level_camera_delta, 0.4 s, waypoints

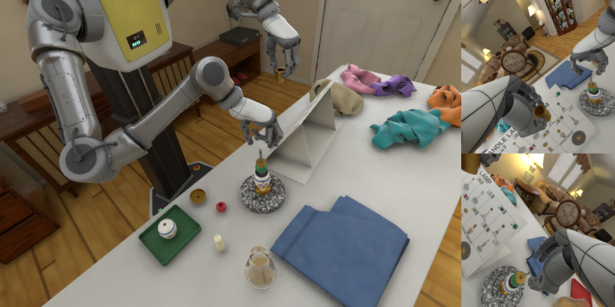R 29 452 496, 0 100 0, 97 0 -24, 40, tips 14 23 134, 26 78 136, 7 79 136, -11 43 72. L 112 348 690, 0 100 0, -66 0 75, 21, tips 16 -32 134, 26 -71 135, 7 -68 135, -11 -47 60. Camera 1492, -9 70 71, 99 12 0

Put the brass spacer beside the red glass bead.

R500538500500500500499t500500500i500500500m500499500r500500500 L500500500500500500485t493483494i498512496m500506498r500500500
